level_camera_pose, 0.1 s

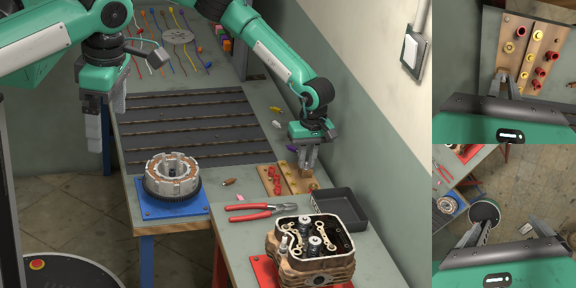R -141 636 978, 0 100 0, -20 0 -98, 110. L 298 1094 1543, 0 100 -1, -98 0 -22, 17. Base. Camera 1138, 3 56 83, 100 -5 0
R465659495500600500480500402110 L575774636500600499402500478017 B500500500

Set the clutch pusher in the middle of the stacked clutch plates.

hold
